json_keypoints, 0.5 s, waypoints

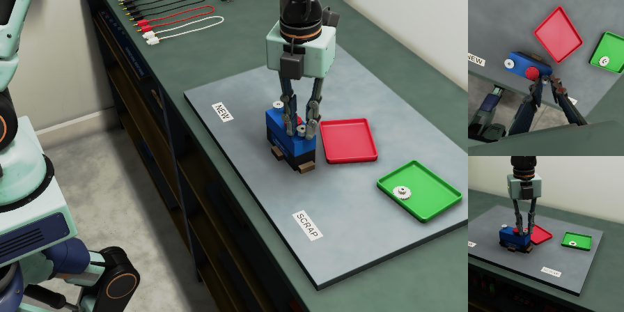R 510 -147 117, 1 0 -100, 61 -79 1, 21. Base. Camera 78 -808 761, 31 68 -67, 88 -47 -7
{"arm": {"points": [508.8, -146.3, 236.9, 497.2, -130.5, 116.8, 522.1, -162.6, 117.1]}, "base": [0.0, 0.0, 0.000]}

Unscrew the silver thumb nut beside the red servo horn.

{"arm": {"points": [511.9, -148.5, 237.9, 496.1, -143.7, 117.8, 529.5, -153.3, 118.1]}, "base": [0.1, 0.0, 0.000]}
